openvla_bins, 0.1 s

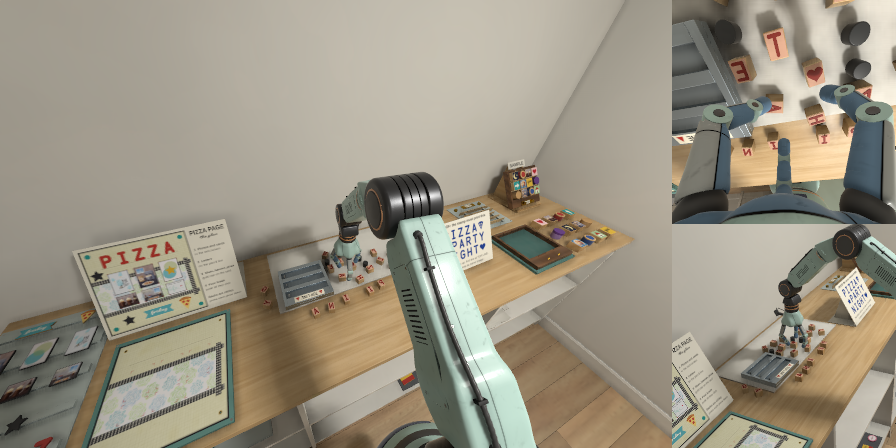R 38 165 869, -1 79 62, 94 21 -26, 71, tips 0 -25 147, 45 26 146, -46 26 146. Base. Camera 736, 0 -79 -62

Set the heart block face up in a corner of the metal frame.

135 125 133 128 152 147 126 128 128 128 128 128 128 128 128 128 128 128 128
